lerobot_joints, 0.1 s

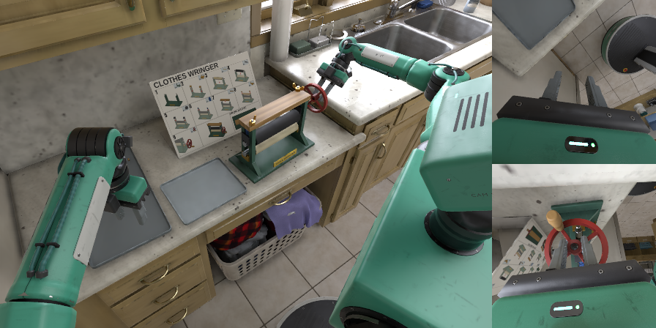R joints 65 84 -68 69 -47 87 -97, 522 -627 156, 20 67 -71, -97 23 -6, 26. L joints 106 41 -92 96 103 -98 -14, 599 208 284, -1 0 -100, -94 -35 1, 44. Torso joints 591. Base. Camera 173 372 856, 39 -56 -73, -82 -57 0
{"right_j1.pos": 64.7, "right_j2.pos": 84.1, "right_j3.pos": -67.8, "right_j4.pos": 68.9, "right_j5.pos": -46.9, "right_j6.pos": 86.7, "right_j7.pos": -96.8, "right_grip.pos": 23, "left_j1.pos": 106.3, "left_j2.pos": 41.3, "left_j3.pos": -91.5, "left_j4.pos": 95.7, "left_j5.pos": 103.4, "left_j6.pos": -98.1, "left_j7.pos": -14.3, "left_grip.pos": 40, "t1.pos": 591.3, "forward.pos": 0.0, "left.pos": 0.0, "turn_left.pos": 0.0}

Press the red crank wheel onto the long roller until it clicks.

{"right_j1.pos": 61.8, "right_j2.pos": 84.3, "right_j3.pos": -69.1, "right_j4.pos": 69.2, "right_j5.pos": -45.2, "right_j6.pos": 84.3, "right_j7.pos": -95.9, "right_grip.pos": 0, "left_j1.pos": 106.3, "left_j2.pos": 41.3, "left_j3.pos": -91.5, "left_j4.pos": 95.7, "left_j5.pos": 103.4, "left_j6.pos": -98.1, "left_j7.pos": -14.3, "left_grip.pos": 40, "t1.pos": 591.4, "forward.pos": 0.0, "left.pos": 0.0, "turn_left.pos": 0.0}
